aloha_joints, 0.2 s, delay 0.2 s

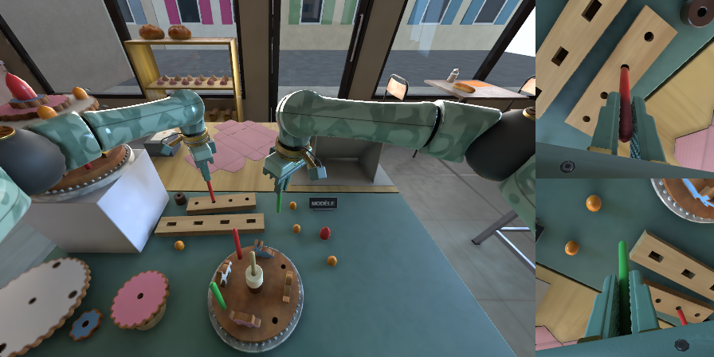R joints 106 20 -95 90 121 -95 53, 529 -35 188, 11 11 -99, -72 70 0, 11. L joints 102 23 -99 60 128 -102 7, 626 192 149, 0 0 -100, 87 49 0, 11. Torso joints 293. Base. Head 0 41. Camera 169 0 536, 75 0 -66, 0 -100 0
[1.783, 0.403, -1.731, 1.039, 2.234, -1.773, 0.120, 0.10, 1.849, 0.342, -1.659, 1.571, 2.111, -1.653, 0.925, 0.10, 0.293, 0.000, 0.000, 0.000, -0.002, 0.719]

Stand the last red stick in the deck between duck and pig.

[1.893, 0.476, -1.766, 1.318, 2.299, -1.795, 0.303, 0.07, 1.866, 0.437, -1.715, 1.955, 2.019, -1.582, 1.174, 0.07, 0.292, 0.000, 0.000, 0.000, -0.002, 0.719]
